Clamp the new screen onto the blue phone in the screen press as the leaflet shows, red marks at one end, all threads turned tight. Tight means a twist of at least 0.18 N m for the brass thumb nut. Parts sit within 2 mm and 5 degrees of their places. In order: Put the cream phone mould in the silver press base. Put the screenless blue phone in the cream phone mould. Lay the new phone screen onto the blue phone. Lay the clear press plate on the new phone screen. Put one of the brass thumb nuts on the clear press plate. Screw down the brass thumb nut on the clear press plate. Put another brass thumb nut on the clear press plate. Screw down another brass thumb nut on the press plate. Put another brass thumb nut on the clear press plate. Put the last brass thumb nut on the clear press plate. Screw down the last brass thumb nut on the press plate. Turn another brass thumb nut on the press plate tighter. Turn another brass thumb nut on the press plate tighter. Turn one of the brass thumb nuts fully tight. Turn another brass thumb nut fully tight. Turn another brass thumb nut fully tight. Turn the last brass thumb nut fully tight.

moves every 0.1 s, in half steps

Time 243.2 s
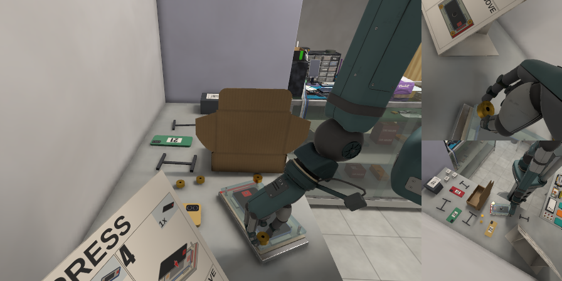C528 R527596334500600500401500485007t507531624i522562625m506544570e578459346

Rt510511496i496489496
hold
Rt503499500i498501500
Rt501496500i499504500
Ri500504500
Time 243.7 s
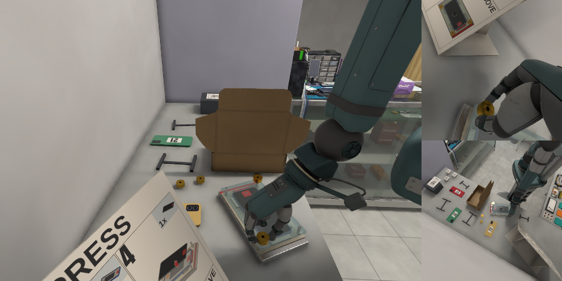C528 R527596334500600500401500485011t515528624i516565625m506544570e578459346

Rt495497500i505501500
Rt489501500i511498500
Rt485505500i513494500
Rt488508500i510493500
Rt496509500i503492499
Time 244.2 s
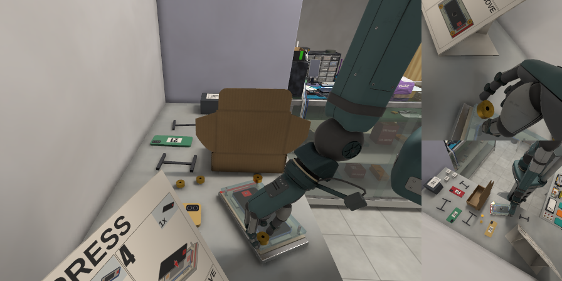C528 R527596334500600500401500485009t501529624i529563626m506544570e578459346

Rt505511499i497490498
Rt510512498i494488496
Rt510507499i494491497
Rt510506499
Ri495491497
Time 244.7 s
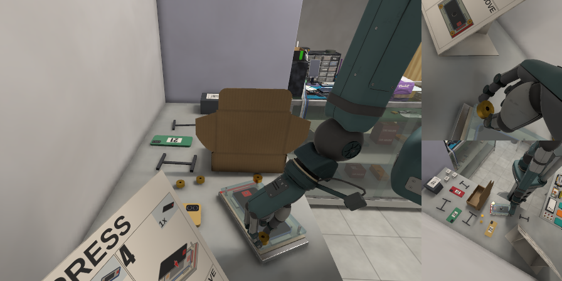C528 R527596334500600500401500485002t503535624i527559625m506544570e578459346

Rt511507498i495491496
Rt511508498i494491496
Rt512508497i493491496
Rt512509497i494490496
R501500503t511511497i495489496
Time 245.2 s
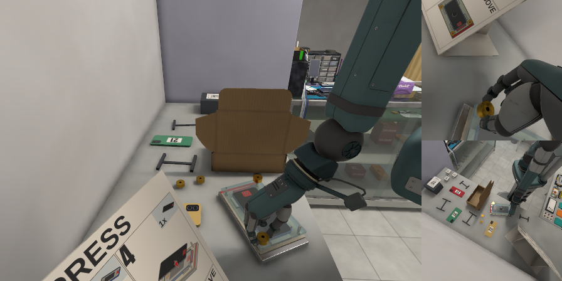C528 R527596334500600500401500485008t509530624i520563626m506544570e578459346

Rt509512496
Rt504500500i497500500
Rt502497500i499503500
Rt501496500i500504500
Rt497497499i503502499
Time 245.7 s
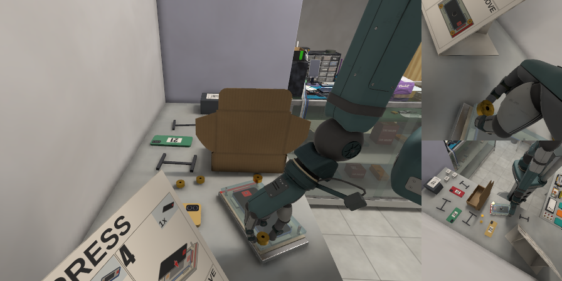C528 R527596334500600500401500485012t515528624i515566626m506544570e578459346

R500500500t491500500i509499500
Rt486504500i513496500
Rt486507500i512493500
Rt493508499i506493499
Rt502510499i499491498
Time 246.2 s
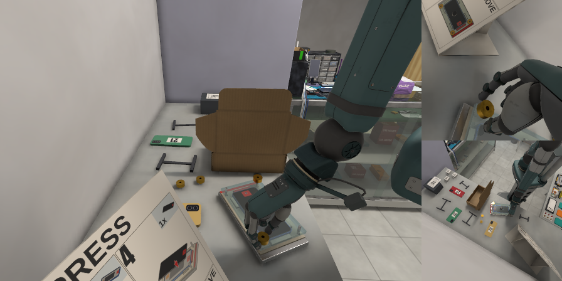C528 R527597334500600500401500485008t500530624i530563625m506544570e578459346

Rt508512499i494488497
Rt509511499i493488497
Rt510507500i495491498
Rt510506499i495491497
Rt511506498i495491496
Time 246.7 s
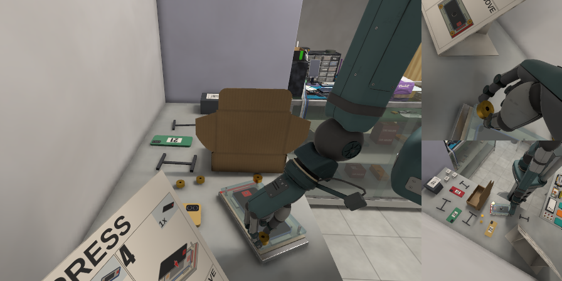C528 R527596334500600500401500485002t503535624i527559626m506544570e578459346

Rt511507498i494491496
Rt511508497i493491496
Rt512509497i494490496
Rt512510497i495489496
Ri496488496
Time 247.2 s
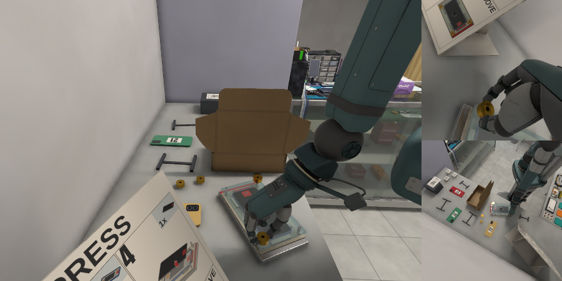C528 R527597334500600500401500485008t509530624i520563626m506544570e578459346

hold
Rt503498499i498502499
Rt501495499i499504499
Rt499496500i502504500
Rt493498500i506501500
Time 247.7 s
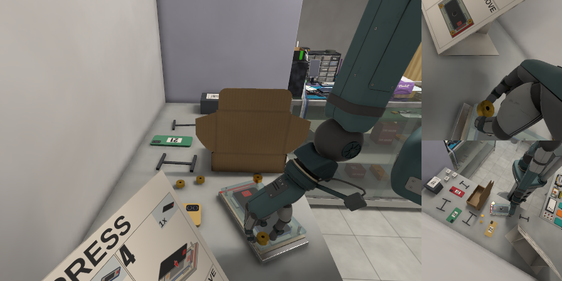C528 R527597334500600500401500485014t515527624i515567625m506544570e578459346

Rt488503500i512497500
Rt486507500i513494500
Rt490508500i509493500
Rt498509500i502492499
Rt506511499i496489498
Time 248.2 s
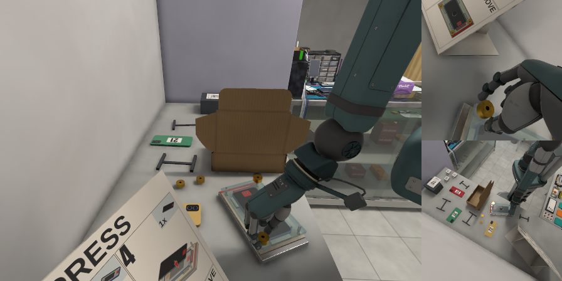C528 R527597334500600500401500485004t500533624i530560625m506544570e578459346

Rt510512499i494488497
Rt510507499i494490497
Ri495491497
Rt510506498i494491496
Rt511507498i494491496
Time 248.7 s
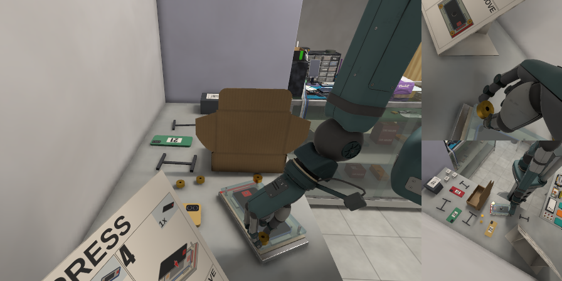C528 R527596334500600500401500485002t504534624i527560626m506544570e578459346

Rt512507498i494491496
Rt512509497i494491496
Rt511510497i494490496
Rt510511496i495489496
Rt509512496
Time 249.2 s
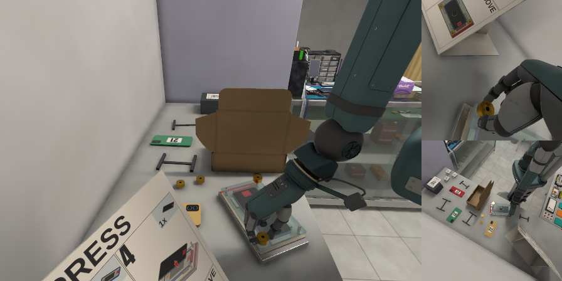C528 R527597334500600500401500485009t512530624i517564625m506544570e578459346

Rt504499500i498500500
Rt502496500i499503500
Rt500496500i500504500
Rt495497500i504502500
Rt490501500i510499500
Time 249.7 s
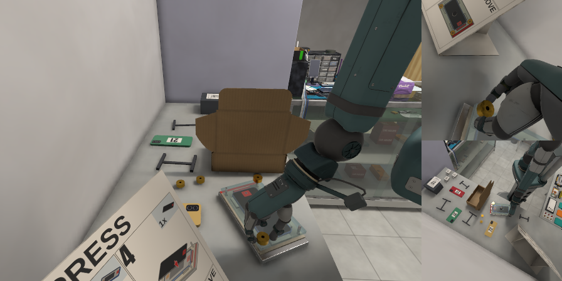C528 R527597334500600500401500485015t514526624i516568626m506544570e578459346

Rt486505500i513495500
Rt488507499i512493499
Rt495508500i505492499
Rt503510499i498490498
Rt508512499i493488497
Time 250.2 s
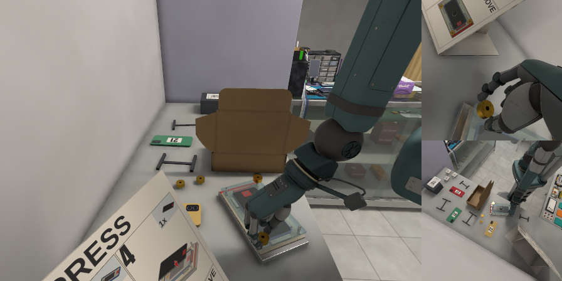C528 R527597334500600500401500485004t500533624i530560625m506544570e578459346

Rt510508499
Ri495491497
Rt510507499i495491497
Rt510507498i494491496
Rt511507498i493491496
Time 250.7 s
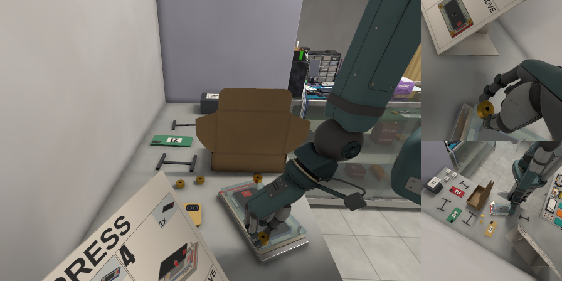C528 R527596334500600500401500485003t504534624i526560626m506544570e578459346

Rt512508497i494491496
Rt512509497i495490496
Rt511511497i495489496
hold
Rt504500500i496500500
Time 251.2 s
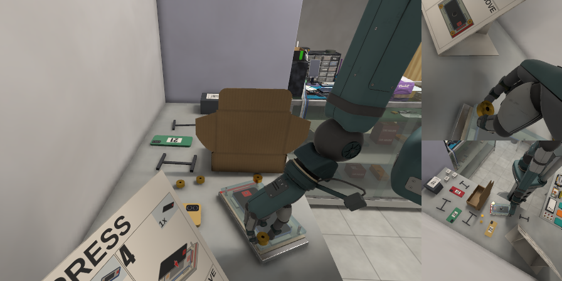C528 R527597334500600500401500485009t513530624i517564625m506544570e578459346

Rt502497500i498502500
Rt501495499i499504499
Rt498497499i502502499
Rt493499500i508500500
Rt487504500i512497500
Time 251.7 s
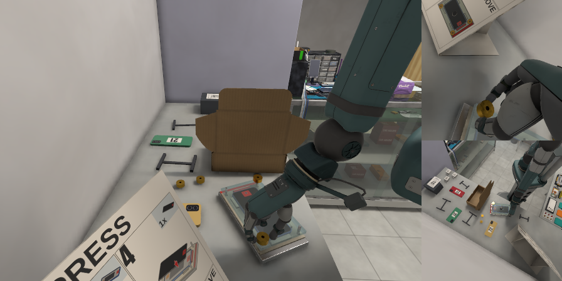C528 R527597334500600500401500485015t512525624i518567625m506544570e578459346

Rt486507500i513494500
Rt491508500i508493500
Rt500509500i501491499
Rt507511499i495488498
Rt510512498i494488496
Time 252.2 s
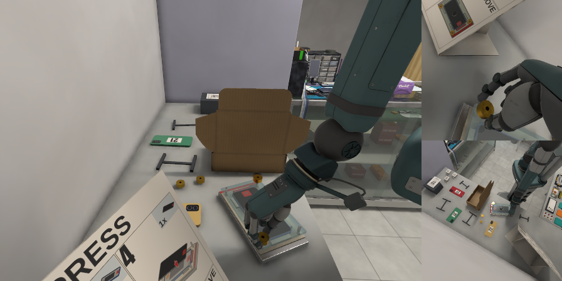C528 R527597334500600500401500485001t502535624i529559625m506544570e578459346

Rt510507499i495491497
Rt510506499i495491497
Rt510506499i494492497
Rt511507498i494492496
Rt511508498i493491496
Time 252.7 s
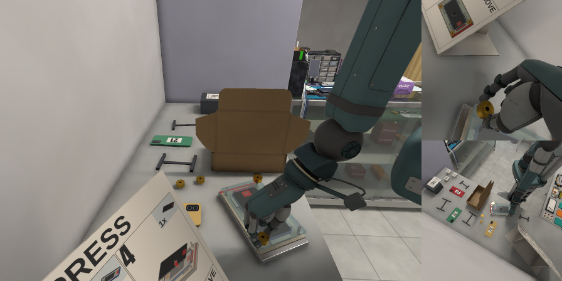C528 R527597334500600500401500485004t505533624i525561626m506544570e578459346

Rt512509497i494490496
Rt512510497i494490496
Rt511511496i496489496
hold
Rt503498499i498501499
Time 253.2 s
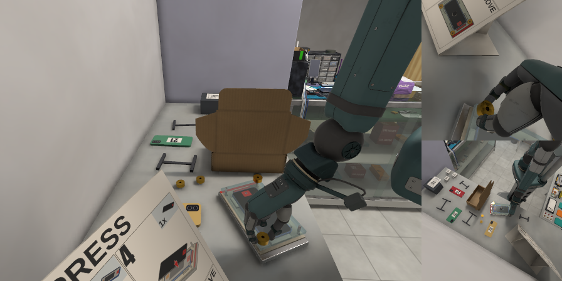C528 R527597334500600500401500485009t513530624i517564626m506544570e578459346

Rt501495500i499504500
Rt500496500
Rt495498500i505501500
Rt489502500i511498500
Rt486506500i514494500
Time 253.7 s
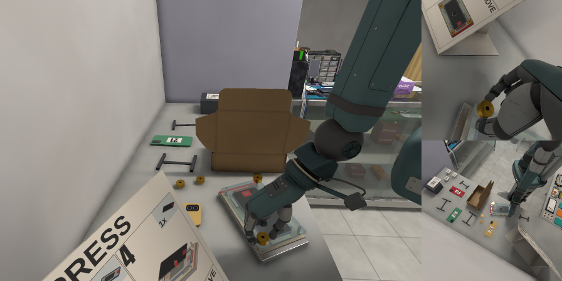C528 R527597334500600500401500485015t510526624i521567625m506544570e578459346

Rt488508500i510493500
Rt496508500i503492499
Rt504510499i496490498
Rt509512499i493488497
Rt510507499i494490497
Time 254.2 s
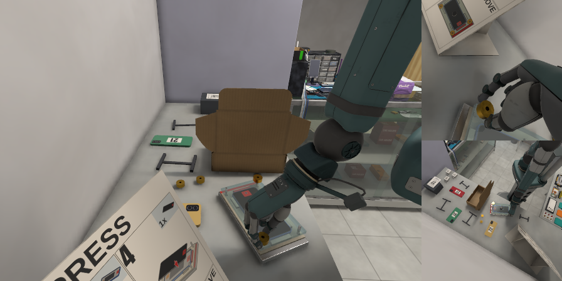C528 R527597334500600500401500485001t502535624i528559625m506544570e578459346

Ri495491497
Rt510506498
Rt511507498i495491496
Rt511508498i494491496
Rt512508498i494491496
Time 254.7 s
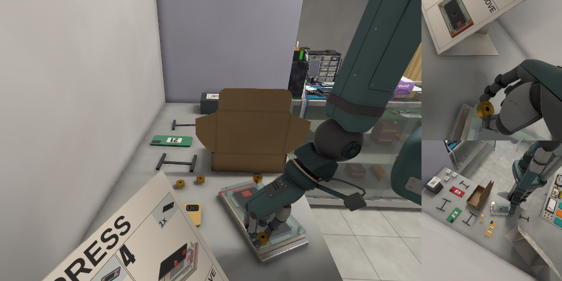C528 R527597334500600500401500485005t506532624i524561626m506544570e578459346

Rt512509497i494490496
Ri495489496
Rt509512496i496488496
Rt504500499i497500499
Rt502497500i498503500
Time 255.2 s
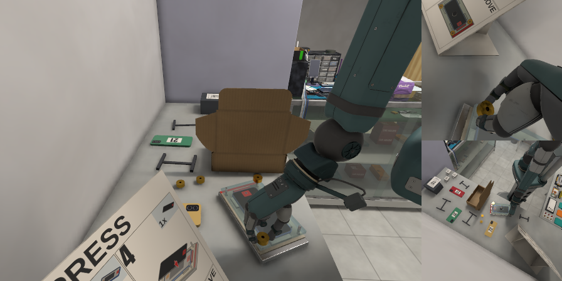C528 R527597334500600500401500485010t514529624i515564626m506544570e578459346

Rt501496500i500504500
Rt497497500i503502500
Rt491500500i509500500
Rt486504500i513496500
Rt487507500i513493500
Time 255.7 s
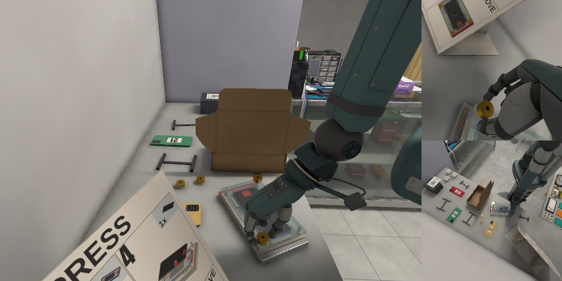C528 R527597334500600500401500485013t507527624i524567626m506544570e578459346

R500500500t493508500i506492499
Rt502510499i499490498
Rt508512499i494488497
Rt509511498i493488496
Rt510506499i495491497
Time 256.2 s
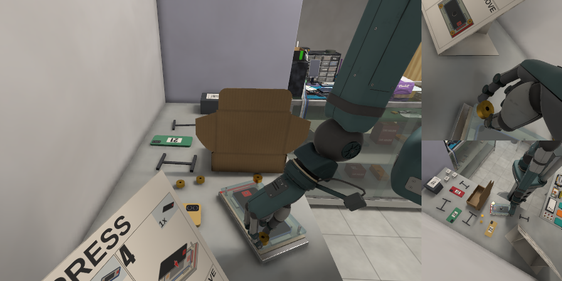C528 R527597334500600500401500485001t502535624i528559625m506544570e578459346

Ri495491497
Rt511506499i495492497
Rt511507498i493492496
Rt512508498i493491496
Rt512509497i494490496
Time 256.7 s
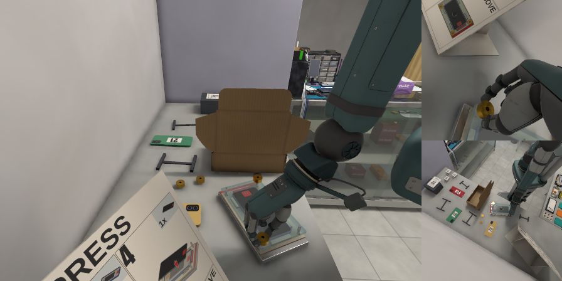C528 R527597334500600500401500485006t507532624i522562626m506544570e578459346

Rt511510497i495489496
Rt510512496
Ri498488496
Rt503498499i498501499
Rt501495500i499504500
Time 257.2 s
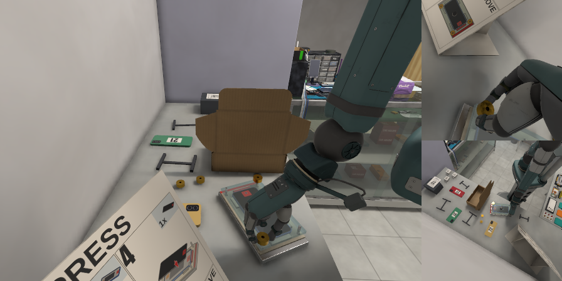C528 R527597334500600500401500485010t515529624i515564625m506544570e578459346

Rt499496500i502504500
Rt493498500i506501500
Rt488503500i512497500
Rt486506500i513494500
Rt490508500i509493500
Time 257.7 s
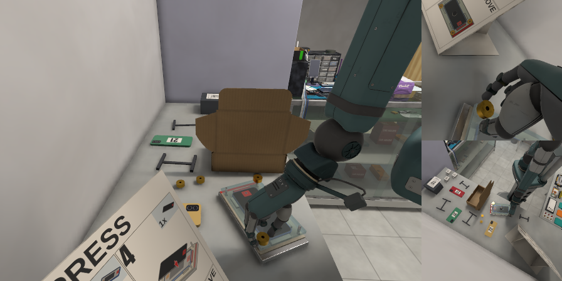C528 R527597334500600500401500485013t507527624i524566625m506544570e578459346

Rt498509500i502492499
Rt506511499i496489498
Rt509512498i493488496
Rt510507499i494490497
Ri495491497
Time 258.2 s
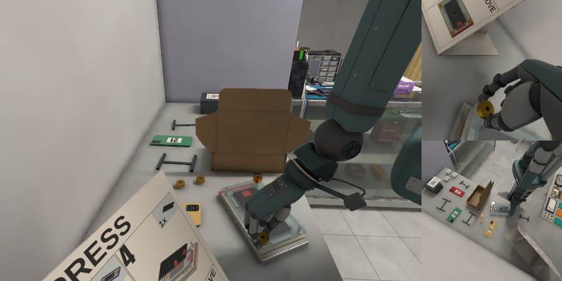C528 R527597334500600500401500485001t502535624i528559625m506544570e578459346

Rt510506499i495491497
Rt511507498i494491496
Rt512508498i494491496
Rt512509497i494491496
Rt512510497i495490496
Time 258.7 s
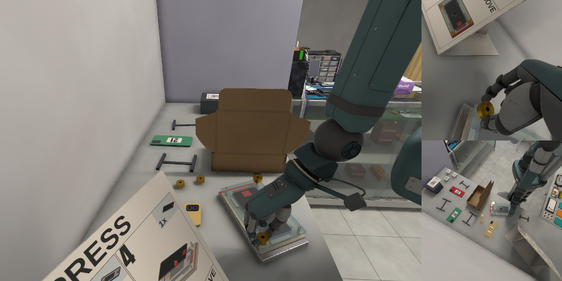C528 R527597334500600500401500485007t508531624i522562626m506544570e578459346

Rt511511496i495489496
hold
Rt503499499i497500499
Rt501496500i499503500
Rt500496500i500504500
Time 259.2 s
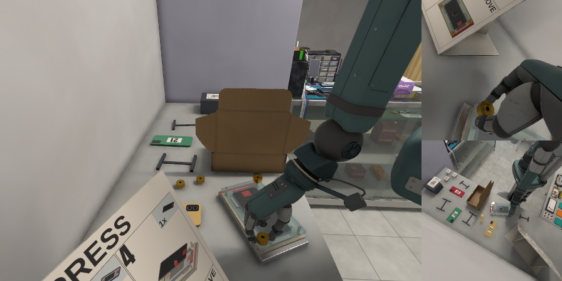C528 R527597334500600500401500485012t515528624i515566625m506544570e578459346

Rt496497500i504502500
Rt490501500i510499500
Rt486505500i513495500
Rt487507500i512493500
Rt495508500i505492499
